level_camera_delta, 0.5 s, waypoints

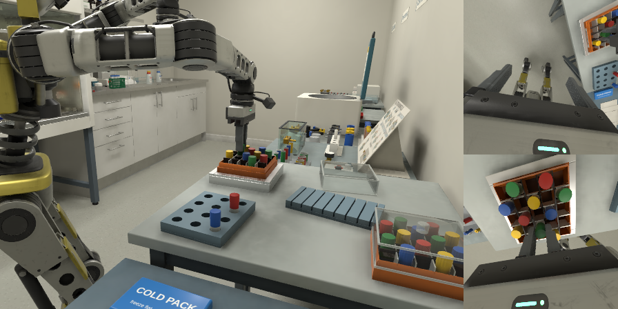R 33 241 917, 0 100 0, -35 0 -94, 20. L -196 11 1060, 0 100 0, 51 0 -86, 110. Base. Camera 337, 1 28 96, 100 -3 0

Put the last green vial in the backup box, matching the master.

R500515500500500500512 L500500500 B500500500
